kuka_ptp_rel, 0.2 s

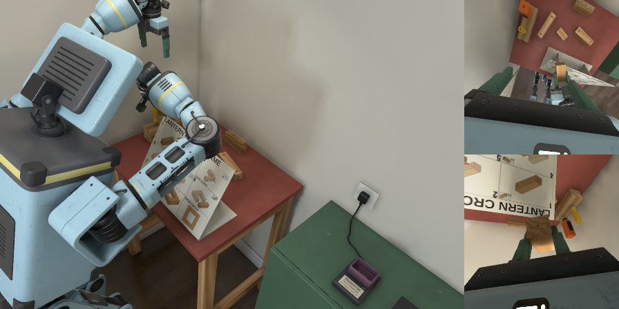R joints 127 12 -84 94 -99 85 -117, 518 44 335, 47 17 -86, -35 94 0, 37. L joints 152 -6 -146 16 -25 115 -164, 568 143 518, 4 0 -100, 0 -100 0, 110. Torso joints 460. Base. Camera -230 -806 1072, 62 44 -65, 63 -78 8

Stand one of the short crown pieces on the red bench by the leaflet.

R: PTP_REL {A1 0.03, A2 0.00, A3 0.01, A4 0.11, A5 0.00, A6 0.04, A7 0.11}
R: GRIP(27.3)
L: PTP_REL {A1 0.75, A2 0.48, A3 0.12, A4 1.75, A5 0.14, A6 -0.78, A7 0.43}
SET_base({forward 48.5, left -23.8, turn_left -3.20})
